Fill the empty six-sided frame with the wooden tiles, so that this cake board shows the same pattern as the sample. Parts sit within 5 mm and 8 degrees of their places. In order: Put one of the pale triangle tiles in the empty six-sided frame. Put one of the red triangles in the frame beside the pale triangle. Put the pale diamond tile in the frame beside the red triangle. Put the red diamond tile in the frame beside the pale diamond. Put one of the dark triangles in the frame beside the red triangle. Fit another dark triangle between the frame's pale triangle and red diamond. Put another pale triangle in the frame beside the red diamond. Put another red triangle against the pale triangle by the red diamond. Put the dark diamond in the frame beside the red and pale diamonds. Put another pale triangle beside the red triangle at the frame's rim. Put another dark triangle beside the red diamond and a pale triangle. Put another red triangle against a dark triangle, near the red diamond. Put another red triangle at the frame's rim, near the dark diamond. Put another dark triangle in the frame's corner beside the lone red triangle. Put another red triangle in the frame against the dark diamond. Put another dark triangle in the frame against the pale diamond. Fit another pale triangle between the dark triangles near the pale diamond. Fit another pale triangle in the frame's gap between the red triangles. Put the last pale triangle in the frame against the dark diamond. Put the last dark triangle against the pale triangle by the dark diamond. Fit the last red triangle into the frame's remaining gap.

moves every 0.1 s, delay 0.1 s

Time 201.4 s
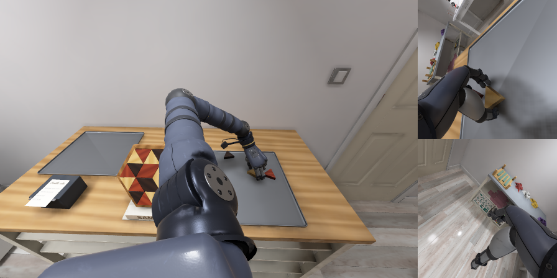C537 R642545201500600500598500518096t515488623i521606624m504606625r487607622l472604602e587545139 L551643374524597510461500592055t515488624i523418625m507418625r490460566l479461559e475552366 E580537

hold
L500500500t500496500i500504500m500504500
Lt500495500i500505500m500505500
Lt500495500i500505500m500505500
Lt500496500i500505500m500505500
Lt500496500i500504500m500505500
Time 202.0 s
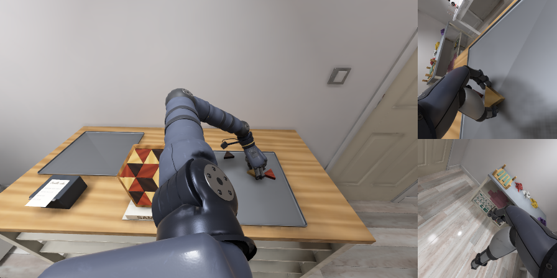C537 R642545201500600500598500518096t515488623i521606624m504606625r487607622l472604602e587545139 L551643374524597510461500592044t515483624i523424625m507424625r490460566l479461559e475552366 E580537

Lt500496500i500504500
Lt500499500i501500500m499500500
L500499500t500495500i500501500m500501500r500500499
L500491500500499500500t501491499i499503500m500504499r500500497l500500497
L500480501500495500500t501489498i499505499m500505498
L496467508500485501500t500491498r500500497e478483493
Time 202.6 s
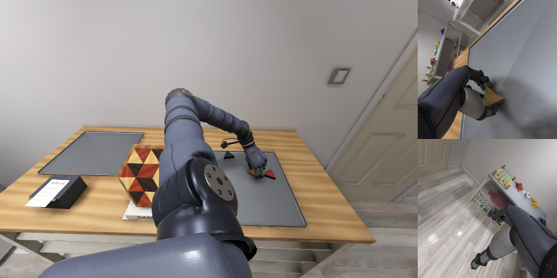C537 R642545201500600500598500518096t515488623i521606624m504606625r487607622l472604602e587545139 L551640374524597510460500592038t515480624i524426625m506427625r490460564l479461558e473550365 E580537

L491459518500475501500t500490498i499508499m500507498r500500497l501499498
L483461532499468501500m500507499r500500497l501499498
L477469544499465501500r500500497l501499498
L473479550499463500500t500490498i499506499r500500497l500500498
L470487550499463500500
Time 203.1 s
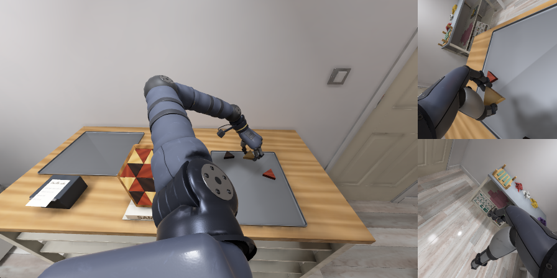C537 R642545201500600500598500518096t515488623i521606624m504606625r487607622l472604602e587545140 L543622390514597519419500559036t515479624i524428625m506428625r490460560l479460554e460538359 E580537

L468494546499463501500t500492499i500504499m501504499r500499497l500500498
L468497539499463501500t500493499i500503499e492484491
L468499533499462500500t500494499m500503499l500499499
L468500528499462500500t500494499r499498500
L468500524499463500500i499502500
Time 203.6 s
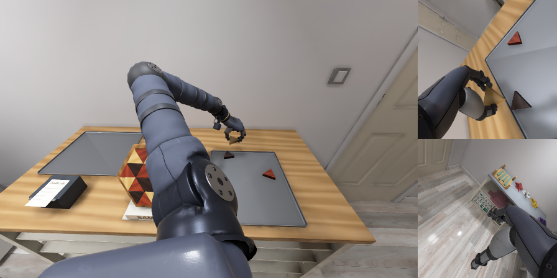C537 R642545201500600500598500518096t515488623i521606624m504606625r487607622l472604602e587545139 L525620412499598521400500492037t515480624i525428625m506428625r491459557l479459552e457528354 E580537

L469500519499463500500t501493499i499503500
L468500515499463500500t501492499
L467500511499463500500t501491499i499505499m501504499r500499499
L466499506500463499500t500492499i499504499
L465499502500462499500t500493499r500500499
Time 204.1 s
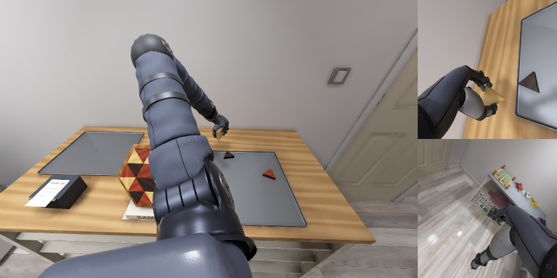C537 R642545201500600500598500518096t515488623i521606624m504606625r487607622l472604602e587545139 L507620421487598513428500430036t515479624i524428625m506428625r490457557l479459552e470513352 E580537

L463500499499462500500t500494499i499503499m500503499r500501500
L462500495499463500500t500495500m500503500r500501501l500500501
L461500490500463499500i499502500r500501502
L459500486500463499500t500494499i499503500l500501502e533492497
L457500480500463499500t500494499e528494497
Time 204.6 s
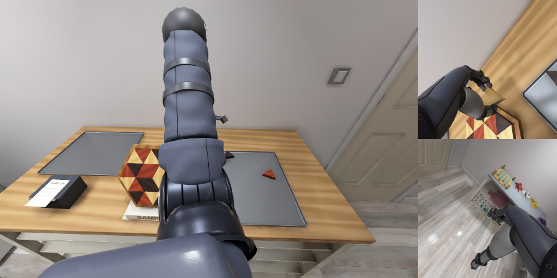C537 R642545201500600500598500518096t515488623i521606624m504606625r487607622l472604602e587545139 L489620418484599503484500401037t515480625i524428625m506428626r490458558l478459553e486505350 E580537

L455501474500463499500t500496499i499502500m501502499r500500501e523496497
L452504467500463499500t500497499r500500502l501500501e515499498
L451508463499464499500l501500502e507502501
L456514463499468499500t500498500i499501500r500501502e501506505
L463520466500473499500t500495500i499502500r500501502l500501502e498512509
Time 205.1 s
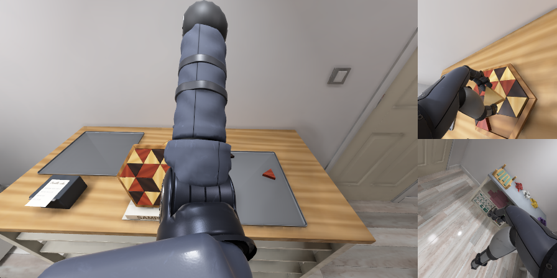C537 R642545201500600500598500518096t515488623i521606624m504606625r487607622l472604602e587545140 L462622401489599493556500417038t515480624i524428626m506428625r490459561l479460555e495505350 E580537

L474525474500477500500t501493499i499503499m500503499r500501500l500501500e499518513
L484526483499481500500r500499498l500500499e501521515
L492521492499487500500t501495499e503519513
L497516497500492500500m500502500r500499499e503514509
L499508499500496500500t500493499m500503499
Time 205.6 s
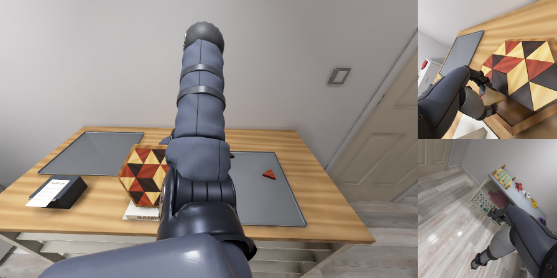C537 R642545201500600500598500518096t515488623i521606624m504606625r487607622l472604602e587545139 L452634391493599490581500441037t515480624i524428625m506428625r490458560l478460555e495514356 E580537

Lt500491498i499504499m500504499r500500499l500499499
L501500499500500500500t500491499r500499498l500499498
L501500499r500499497
Li499505499l500499498
Lr500499498
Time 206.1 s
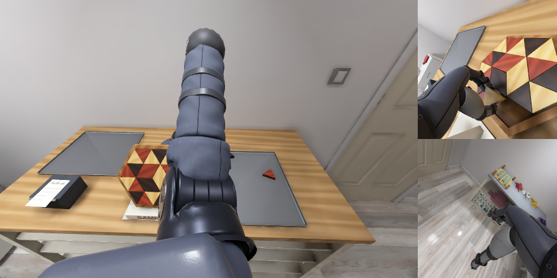C537 R642545201500600500598500518096t515488623i521606624m504606625r487607622l472604602e587545139 L452635391493599490582500443036t515480624i524428625m506428625r490458558l478459553e495514356 E580537

L500503500500499500500t500493499i499504500
L500507500500497500500t500494499i499503500m501503500r499500500
L500507500t499495499m501502500r500501501l501501501
L500505500t499496500i500502500r500501503l501501502
L498502501t499497499r500501503
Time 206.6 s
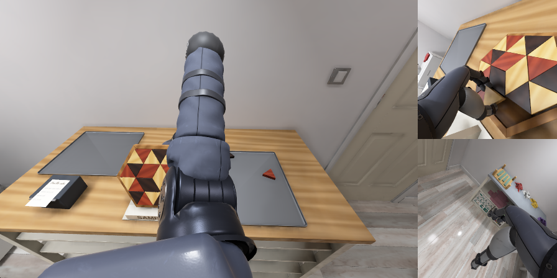C537 R642545201500600500598500518096t515488623i521606624m504606625r487607622l472604602e587545139 L452637391493599490584500445037t515480624i524428626m506428626r490458557l478459553e495517358 E580537

L497500502t500498500r500501503l501501503
L497500502i499501499m500501499r500501503
L497501501501500501500t501498500r500501503l500501502
L499502500503500505500m500501500l500500502
L502503498506500510500t501495499
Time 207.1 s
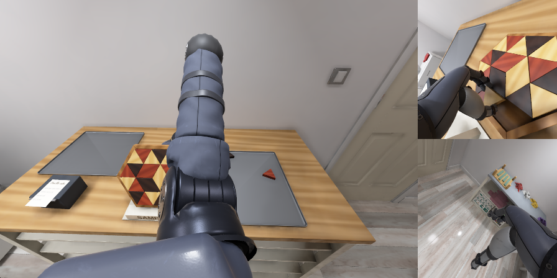C537 R642545201500600500598500518096t515488623i521606624m504606625r487607622l472604602e587545139 L450638392492599491584502445038t515481625i524428625m506428625r490459562l479460556e494518358 E580537

L505504497508500512500t501491499i499504500m500504500r500500499l501500500
L505504498508500512500t501490499m500505499r500500497l500500498
L503502499505500507500i499505499
L500501500502500503500t500493499r500500497l500500498
Lt500495499i499503500m501503499r500499498l501499498
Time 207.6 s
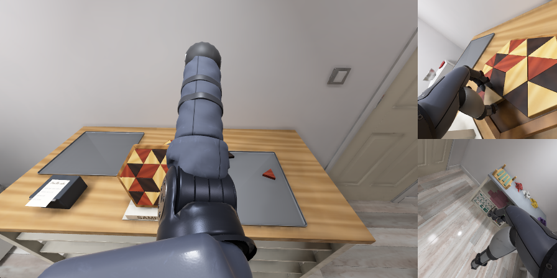C537 R642545201500600500598500518096t515488623i521606624m504606625r487607622l472604602e587545139 L451639391475597502582522447036t515479625i524428625m506428626r490460560l478460555e493522360 E580537

Lt500496499
Lt500497499i499502500m501502499r500499501l501500500
L500498500r500500502l500501502
L500496500t500497500i500501500m500501500r500500503
L500492500r500501503l500501502
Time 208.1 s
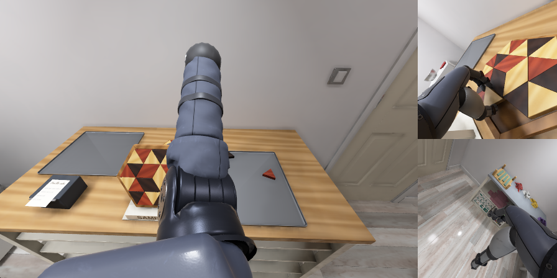C537 R642545201500600500598500518096t515488623i521606624m504606625r487607622l472604602e587545139 L451639391474597502582523447037t515481624i524428626m506429625r490459560l479460555e494521360 E580537

L500490499t500495500m500502500
L500489499t500496499i499502499
L500489500t500497499
L500493500m501502499l500500501
L500496500t500498500i499501500
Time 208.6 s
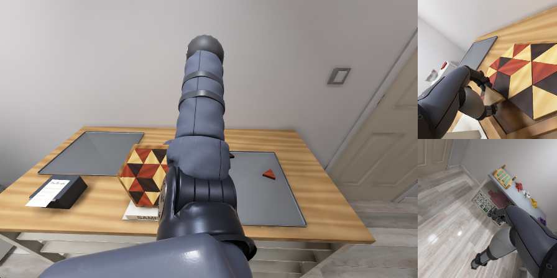C537 R642545201500600500598500518096t515488623i521606624m504606625r487607622l472604602e587545139 L451633391474597502582523447037t515481624i524428625m506428626r491460563l479461556e495517358 E580537

Lt501494499i499502500m500503499
Lt501490499i499504500m500504499r499499498l500499498
Lr500500497l501499498
Lt501492499l501499498
L500501500499500498500t500495499i499503499m501503499r500499497l501499498
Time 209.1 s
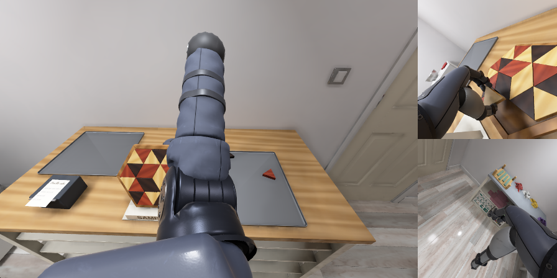C537 R642545201500600500598500518096t515488623i521606624m504606625r487607622l472604602e587545139 L451633391474597502582523447036t515479624i524428626m506428626r490459561l479460555e495516357 E580537

L498504500493500489500t500496499r500499499
L498506500488500481500t500497499i499502499m500502499l499500500e499494496
L499507502491500486500t500497500r500500502l500501502
L500507502t500494500i499502500
L501506500500500499500t500490498i499505499m501504499r500500501l501500500
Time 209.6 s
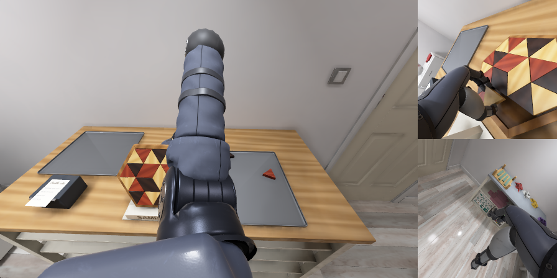C537 R642545201500600500598500518096t515488623i521606624m504606625r487607622l472604602e588545140 L452636391493599490584500446038t515481624i524428625m506429625r490459560l478460555e495516357 E580537

L501504500t501488498m501505499r499499498l500499498
L498502501500500500500t500491498m501504499
L496501502t500493499i499504499r500499497l500499498
L496500502t500494499
L497500501500500501500i499503500m500503500
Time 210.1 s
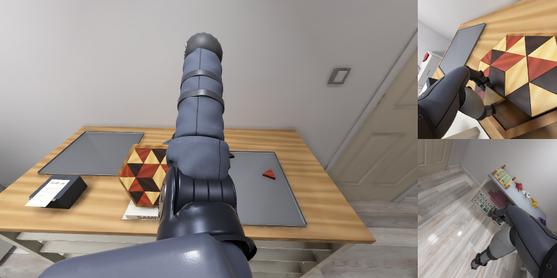C537 R642545201500600500598500518096t515488623i521606624m504606625r487607622l472604602e587545140 L451637392494599490584500446036t515480624i524428625m506428625r490458558l478459553e494517358 E580537

L499501499503500505500t500495500r500500501
L502503498507500510500t500494499l500501501
L505504498509500513500t500495499
L505504498508500512500t500496499m501502499r500501501
L502503499505500507500i499502499r500501502l501500501
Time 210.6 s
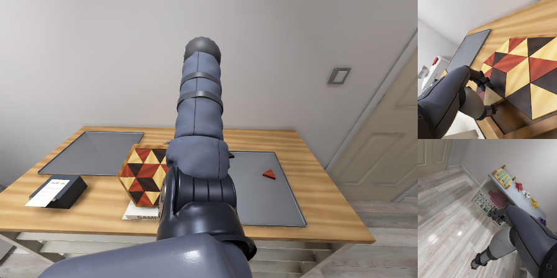C537 R642545201500600500598500518096t515488623i521606624m504606625r487607622l472604602e587545140 L451639392479598499583518446037t515480624i524428626m506428626r490458559l478460554e493521360 E580537

Lt500497500l501500502
L500500500r500500502
Lt501493499i499503500m500503499
Lr499500500
L500500500t500498500i500501500m500501500r500500499
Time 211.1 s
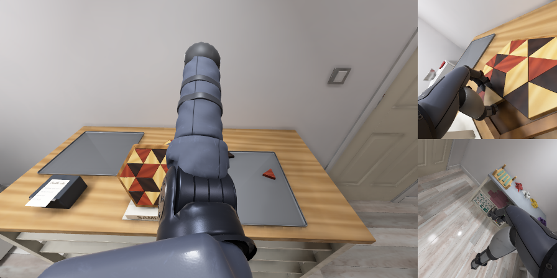C537 R642545201500600500598500518096t515488623i521606624m504606625r487607622l472604602e587545140 L451639392475597502582522447037t515481625i524428625m506429625r490459561l479460556e493521360 E580537

L499500500t500502500i500499500m500499500l500500499
Lt500503500i500498500m500498500
L499498501t500504500i500496500m500496500
L500490502500501500500t500504500i500495500m500495500
L502482507500502500500t500506500i500492500m500491500r500500502l500500502
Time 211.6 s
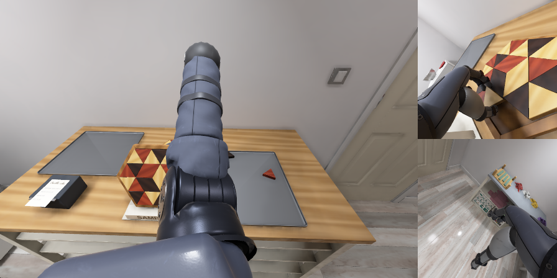C537 R642545201500600500598500518096t515488623i521606624m504606625r487607622l472604602e587545139 L451638392475597502582522447044t515484624i524425626m506426625r490459561l479460555e494520359 E580537

L507479521500504499500t500504500m500493500
L512481538500506498500r499500503
L518486552499508497500l500500502e507498499
L522491558499510497500r500500502
L528495558499512497500r500500502
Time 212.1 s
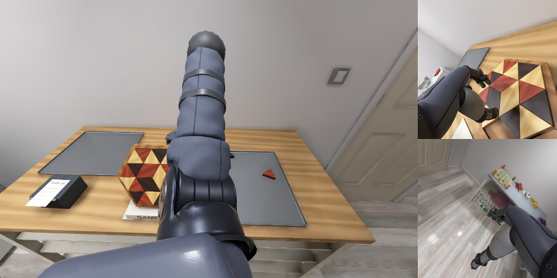C537 R642545201500600500598500518096t515488623i521606624m504606625r487607622l472604602e587545140 L456630407478597504577520440055t515488624i524418626m506418625r490459563l478460557e496516358 E580537

L533498554499514496500l500500501
L542499547499517495500r500501501
L550500537498519495500r500501501l501501501
L557500519498520494500e500503501
L561500501498521494500e506495497
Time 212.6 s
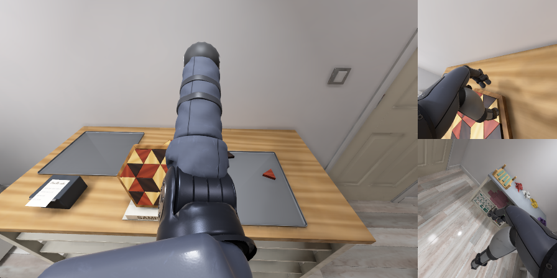C537 R642545201500600500598500518096t515488623i521606624m504606625r487607622l472604602e587545139 L479629435488599505556511418056t515488624i524418626m506418625r490460566l478460559e493522360 E580537

L560500483497519495500e508488494
L557500471497516496500
L552503462498514496500
L547507458498512497500
L540512459498509498500
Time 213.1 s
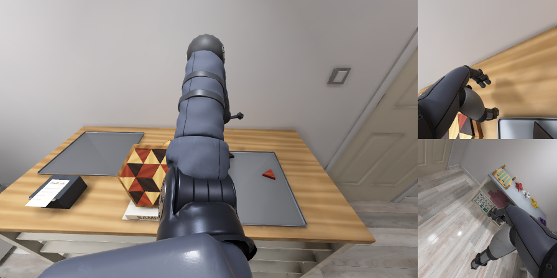C537 R642545201500600500598500518096t515488623i521606624m504606625r487607622l472604602e587545140 L507629424496600503531504405056t515488624i524418626m506418625r490460566l479461559e496517358 E580537

L533517464498508498500e499506503
L523522473498507498500
L514524483498505498500
L506519492
L501511498
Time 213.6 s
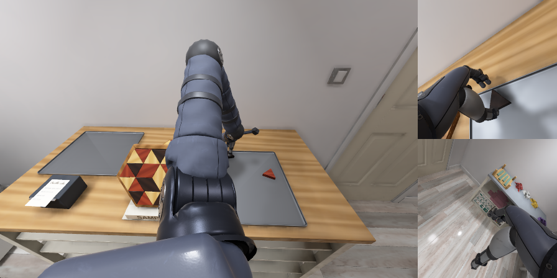C537 R642545201500600500598500518096t515488623i521606624m504606625r487607622l472604602e587545140 L523639407500600500517500401056t515488624i524418626m506418625r490460566l479461559e493523361 E580537

L499505500
hold
hold
hold
L500500496500501500500t500496500i500504500m500504500
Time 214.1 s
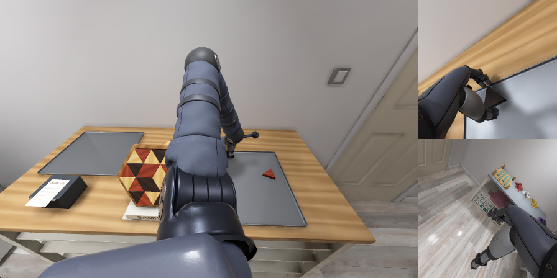C537 R642545201500600500598500518096t515488623i521606624m504606625r487607622l472604602e587545140 L523641407500600500517500401056t515488624i524418626m506418625r490460566l479461559e493524361 E580537

L501500493500502500500t500495500i500505500m500505500
L501502494i500505500m500505500
L500503498t500496500i500505500m500505500
L499503500t500496500i500505500m500505500
Lt500496500m500505500
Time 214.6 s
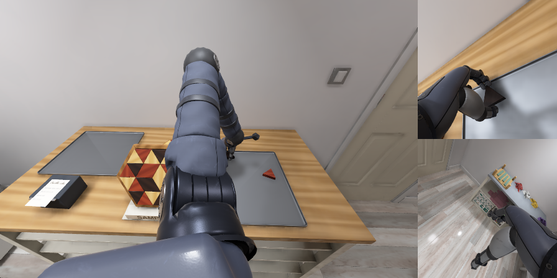C537 R642545201500600500598500518096t515488623i521606624m504606625r487607622l472604602e587545140 L524642405500600500515500401044t515483625i524425626m506424625r490460566l479461559e492525362 E580537

Lt500499500i500501500m500501500
L500499500t500496499i499502499m500502499
L500492500t501492499i499504499m500503499r500500497l500500498
L499483499500497500500t501489498i499506499m500505498
L491473496500489500500r500500497l501500497e509472487
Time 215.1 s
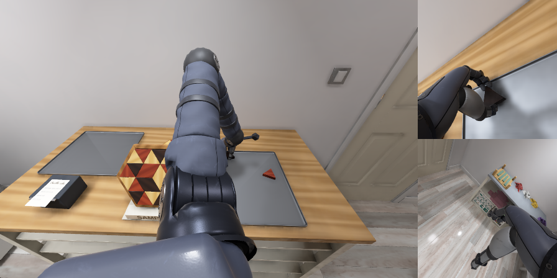C537 R642545201500600500598500518096t515488623i521606624m504606625r487607622l472604602e587545139 L524641405500600500515500401039t515481624i524427625m506427625r490460565l479461559e493524361 E580537

L480468493500480500500t500490498i499507499m500506498r500500497
L467474490499472500500r500500497l501499498
L458484488499467500500m501506499l500500498
L455493487499465501500t501490498r500500497l500500498e499490494
L456499487500465501500e499496497
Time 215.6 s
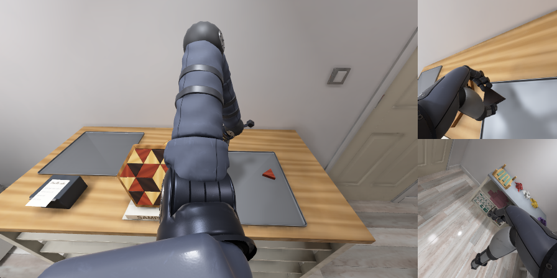C537 R642545201500600500598500518096t515488623i521606624m504606625r487607622l472604602e587545140 L511629402501600500552500415036t515479624i524429625m505428624r490460561l479460555e494511355 E580537

L458501488500465501500m500505499r500499497l500499498e496500500
L459500488499464500500e493501501
L459500488499464500500e490502501
L458501487499465501500t500491499i499505499m500504499r500499498l500499498
L457501487500465501500
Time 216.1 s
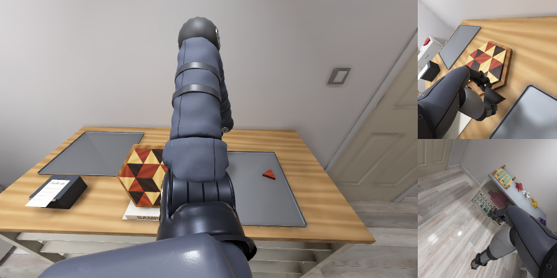C537 R642545201500600500598500518096t515488623i521606624m504606625r487607622l472604602e587545140 L486628394501600500596499471036t515479624i524429625m506429625r490459558l479459552e490510354 E580537

L457500487500466500500r500499499
L457502487500468500500t501492499i499504499r499498499
L458504488499471500500t501493499m501503499
L465508490499477500500t500495500i499503500m501502500r500499501l500500501
L474511492500483501500t500495499
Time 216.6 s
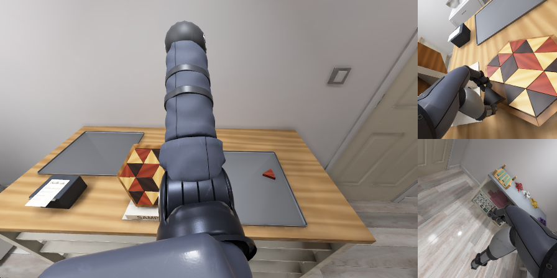C537 R642545201500600500598500518096t515488623i521606624m504606625r487607622l472604602e587545140 L465629388501600500597499525036t515480624i524429625m505429625r490457556l478459551e483512354 E580537

L484511495500489501500r500501502l501500502
L493510498500493500500t500496499i500502499m500502499r500501502l501501502
L498506499t500497499m500501499r500501502l501501502
Lt500498500r500501503l500501502
Lt501495500i499503500m501502500
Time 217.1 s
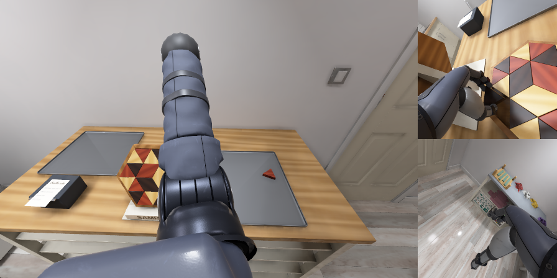C537 R642545201500600500598500518096t515488623i521606624m504606625r487607622l472604602e587545139 L458634385500600500590499543037t515480624i525429625m506428625r490458559l479460554e481517357 E580537

Lt501490499i499505500m500505499r499500500
L500500500t501488498r500499498l500499498
L500505500i499506499m500506499l501499498
L499509500t500492499i499505499m501504499r500499497l501499498
L499508500t500495499i499504499m501503499
